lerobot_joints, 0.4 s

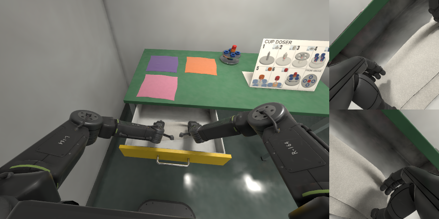R joints 75 16 -138 77 -164 43 -54, 556 -113 736, 9 1 -100, 100 0 9, 36, tips 12 15 104, 18 63 105, 3 64 106, -11 63 102, -23 65 91. L joints 62 20 -114 79 12 -54 106, 537 61 740, 10 0 -99, -99 0 -10, 71, tips 12 3 105, 18 -81 106, 3 -81 105, -11 -81 102, -23 -80 90. Torso joints 776. Base. Head 5 50. Camera 132 7 1442, 64 6 -77, 9 -100 0
{"right_j1.pos": 75.5, "right_j2.pos": 16.3, "right_j3.pos": -138.3, "right_j4.pos": 76.9, "right_j5.pos": -164.5, "right_j6.pos": 42.7, "right_j7.pos": -54.4, "right_grip.pos": 44, "right_thumb_x.pos": 12.4, "right_thumb_y.pos": 15.1, "right_thumb_z.pos": 104.4, "right_index_x.pos": 17.6, "right_index_y.pos": 63.0, "right_index_z.pos": 105.2, "right_middle_x.pos": 3.4, "right_middle_y.pos": 63.6, "right_middle_z.pos": 105.7, "right_ring_x.pos": -10.7, "right_ring_y.pos": 63.4, "right_ring_z.pos": 102.4, "right_little_x.pos": -23.3, "right_little_y.pos": 65.3, "right_little_z.pos": 91.5, "left_j1.pos": 61.6, "left_j2.pos": 19.5, "left_j3.pos": -113.5, "left_j4.pos": 78.9, "left_j5.pos": 11.6, "left_j6.pos": -54.2, "left_j7.pos": 105.6, "left_grip.pos": 88, "left_thumb_x.pos": 12.1, "left_thumb_y.pos": 2.6, "left_thumb_z.pos": 104.6, "left_index_x.pos": 17.7, "left_index_y.pos": -80.6, "left_index_z.pos": 105.5, "left_middle_x.pos": 3.0, "left_middle_y.pos": -80.8, "left_middle_z.pos": 105.1, "left_ring_x.pos": -10.8, "left_ring_y.pos": -81.2, "left_ring_z.pos": 102.5, "left_little_x.pos": -22.9, "left_little_y.pos": -80.5, "left_little_z.pos": 89.6, "t1.pos": 776.1, "forward.pos": 0.0, "left.pos": 0.0, "turn_left.pos": 0.0, "pan.pos": 5.0, "tilt.pos": 50.0}

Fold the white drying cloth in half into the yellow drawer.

{"right_j1.pos": 78.3, "right_j2.pos": 12.0, "right_j3.pos": -146.5, "right_j4.pos": 75.8, "right_j5.pos": -164.3, "right_j6.pos": 41.0, "right_j7.pos": -46.0, "right_grip.pos": 45, "right_thumb_x.pos": 12.6, "right_thumb_y.pos": 15.1, "right_thumb_z.pos": 104.4, "right_index_x.pos": 17.7, "right_index_y.pos": 63.3, "right_index_z.pos": 105.2, "right_middle_x.pos": 3.4, "right_middle_y.pos": 63.8, "right_middle_z.pos": 105.7, "right_ring_x.pos": -10.7, "right_ring_y.pos": 63.4, "right_ring_z.pos": 102.4, "right_little_x.pos": -23.1, "right_little_y.pos": 65.2, "right_little_z.pos": 91.3, "left_j1.pos": 59.6, "left_j2.pos": 18.2, "left_j3.pos": -113.8, "left_j4.pos": 76.8, "left_j5.pos": 8.3, "left_j6.pos": -54.3, "left_j7.pos": 107.7, "left_grip.pos": 88, "left_thumb_x.pos": 12.2, "left_thumb_y.pos": 2.5, "left_thumb_z.pos": 104.6, "left_index_x.pos": 17.7, "left_index_y.pos": -80.8, "left_index_z.pos": 105.5, "left_middle_x.pos": 3.0, "left_middle_y.pos": -81.0, "left_middle_z.pos": 105.1, "left_ring_x.pos": -10.7, "left_ring_y.pos": -81.4, "left_ring_z.pos": 102.5, "left_little_x.pos": -23.2, "left_little_y.pos": -82.0, "left_little_z.pos": 89.4, "t1.pos": 777.4, "forward.pos": -0.1, "left.pos": 0.0, "turn_left.pos": 0.0, "pan.pos": 5.1, "tilt.pos": 50.0}
